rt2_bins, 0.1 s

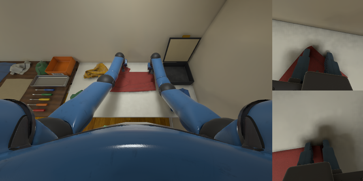R 698 -155 17, 18 0 -98, 0 -100 0, 23. L 771 135 19, 41 -1 -91, -1 -100 0, 33. Base. Head 0 63. Camera 92 0 763, 46 0 -89, 0 -100 0

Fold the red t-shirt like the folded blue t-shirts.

0 128 129 128 127 128 128 219 128 128 128 128 128 128 193 128 128 128 128 128
